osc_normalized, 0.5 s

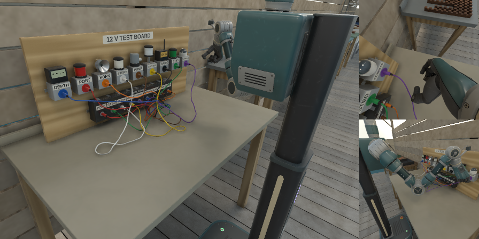R 539 -415 254, 51 35 -79, -4 -91 -42, 24, tips 17 20 107, 17 73 108, 6 44 74, -10 40 66, -21 39 59. Base. Camera -196 711 557, 56 -69 -46, -76 -64 5

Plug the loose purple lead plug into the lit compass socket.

[-0.494, 0.034, 0.091, -0.150, -0.125, -0.056, 0.50, 0.000, 0.000, 0.000, 0.000, 0.000, 0.000, 0.000, 0.000, 0.000, 0.000, 0.000, 0.000, 0.000, 0.000, 0.000, 0.000, 0.000, 0.000]
